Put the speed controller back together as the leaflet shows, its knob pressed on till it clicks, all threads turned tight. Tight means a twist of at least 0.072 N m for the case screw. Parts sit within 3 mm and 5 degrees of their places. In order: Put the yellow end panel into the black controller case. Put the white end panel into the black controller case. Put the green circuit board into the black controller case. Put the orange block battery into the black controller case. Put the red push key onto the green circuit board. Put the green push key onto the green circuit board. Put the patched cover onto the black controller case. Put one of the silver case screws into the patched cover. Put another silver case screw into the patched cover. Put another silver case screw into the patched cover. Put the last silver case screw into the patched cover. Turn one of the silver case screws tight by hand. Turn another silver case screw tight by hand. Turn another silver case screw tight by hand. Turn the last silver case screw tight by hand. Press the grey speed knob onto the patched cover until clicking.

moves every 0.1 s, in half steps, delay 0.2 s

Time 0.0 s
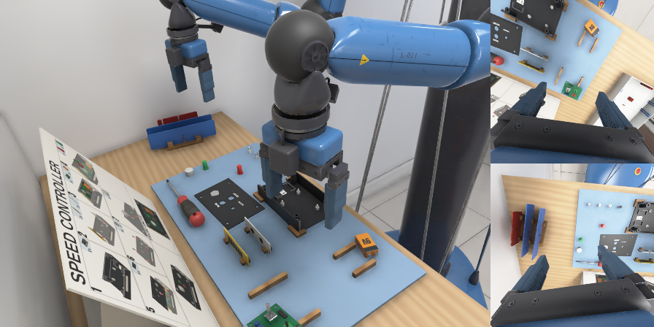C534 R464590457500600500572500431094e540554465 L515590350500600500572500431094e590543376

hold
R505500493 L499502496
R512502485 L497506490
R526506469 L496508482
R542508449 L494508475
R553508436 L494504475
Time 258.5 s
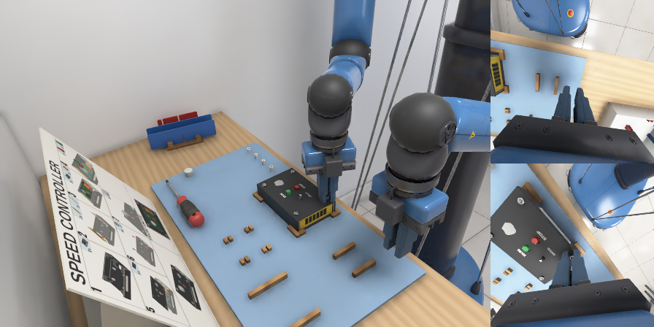C534 R533628397500600500600500496007e559581472 L553618352500600500552500414012e619582392

R501502503501610498500
R501502503502610501500
R501502503503610499500
R502502501501608498500
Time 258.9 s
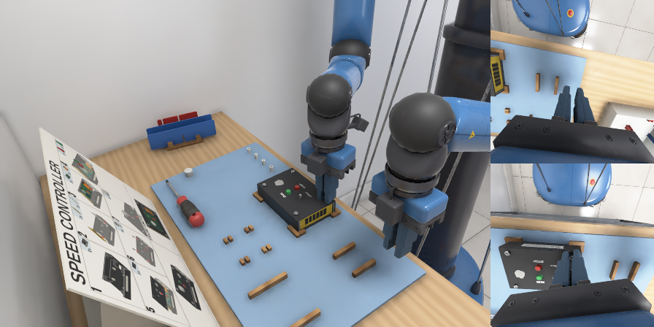C534 R533628397500600500564500423007e559581472 L553618352500600500552500414012e619582392

R502502501501608498500
R500502500502610501497
R499502502502610501500
R500502500500604500500
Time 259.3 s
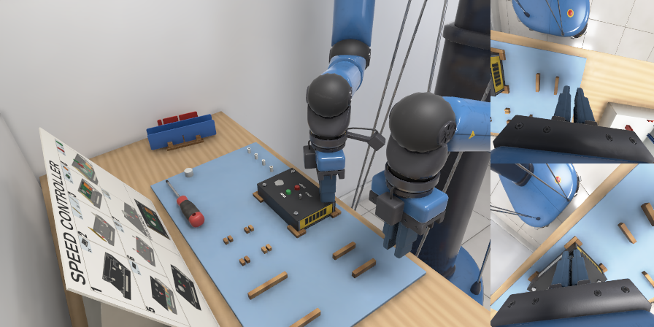C534 R533628397501600500487500401008e559581472 L553618352500600500552500414012e619582392

R500502500500594500500
R499502502500568500500
R499502502500532500500
hold
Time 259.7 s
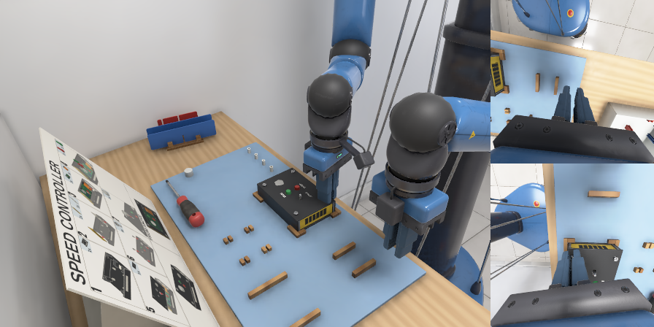C534 R533628397500600500424500436007e559581472 L553618352500600500552500414012e619582392

hold
R499502502500516500500
R499502502500536500500
R499502502500566500500
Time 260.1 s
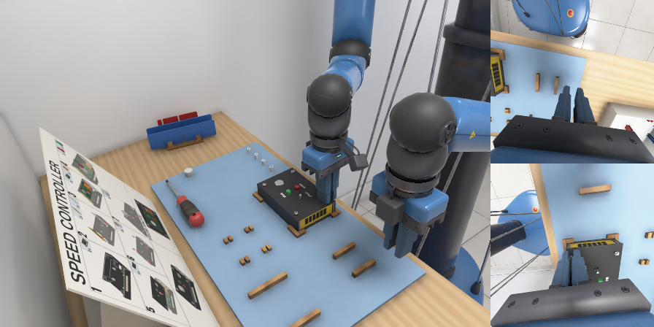C534 R533628397500600500418500443007e559581472 L553618352500600500552500414012e619582392

R500502500501588498500
R500502500501576498500
R499502502500550500500
R501502503500524500500
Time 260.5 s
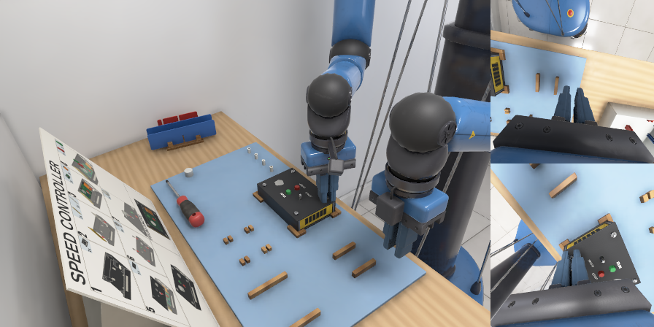C534 R533628397501600500400501491008e559581472 L553618352500600500552500414012e619582392

R501500503
hold
hold
R500500500502500501532
hold
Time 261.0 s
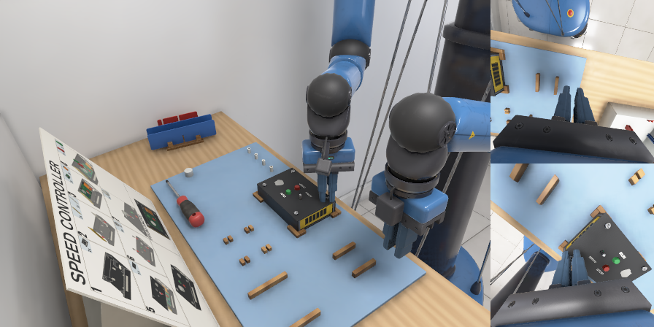C534 R533628397501600500400501507007e559581472 L553618352500600500552500414012e619582392

R500500500500500500500
hold
hold
hold
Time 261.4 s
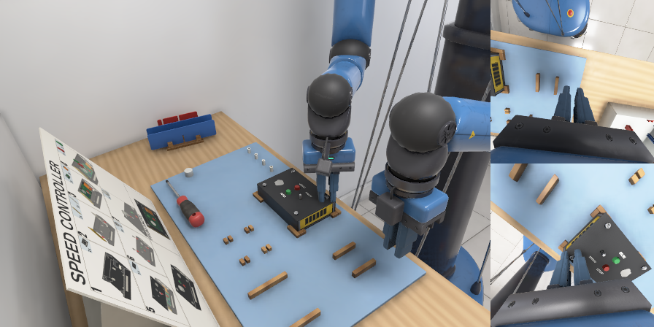C534 R533628398501600500400500507012e559581472 L553618352500600500552500414012e619582392

R500498500
R499486502
R494470503500498500500
R476464512499488502500
